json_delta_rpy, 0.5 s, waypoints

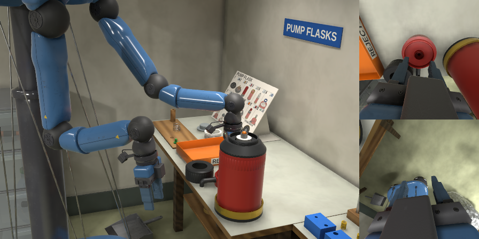R 412 -303 115, 17 -3 -99, -15 -99 0, 60. L 612 77 95, 0 0 -100, 26 -96 0, 51. Base. Camera 679 -1319 735, -18 93 -33, 98 19 2

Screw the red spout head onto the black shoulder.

{"left": {"position": {"x": -0.5, "y": -0.5, "z": -40.9}, "rotation": {"roll": 0.0, "pitch": 0.1, "yaw": 0.0}, "grip": 0.84}, "base": {"forward": -0.2, "left": 0.1, "turn_left": 0.0}}
